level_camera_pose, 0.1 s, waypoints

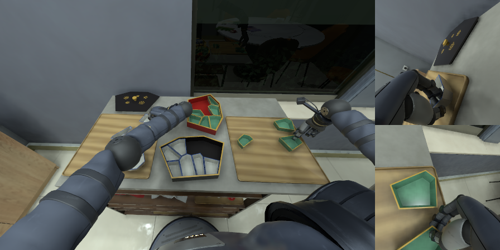R 536 542 394, -27 94 -20, 71 33 62, 0, tips 15 38 124, 24 54 125, 6 53 125, -10 43 56, -22 42 51. L -176 542 494, -48 87 -10, 74 34 -58, 5, tips 15 -37 124, 24 -56 125, 6 -57 126, -10 -40 66, -21 -39 60. Base. Head -16 49. Camera 1371, 0 75 66, 100 0 0
R634636348473594480571533562000t500500500i500500500m500500500r500500500l500500500 L456636374452587490574534442005t500500500i500500500m500500500r500500500l500500500 B500500500 E500500

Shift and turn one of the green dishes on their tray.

R634636348474595481572532562009t500495500i500505500m500504500 L456636373452587490574534442000t500494500i500506500m500507500r500500499l500500499 E501500
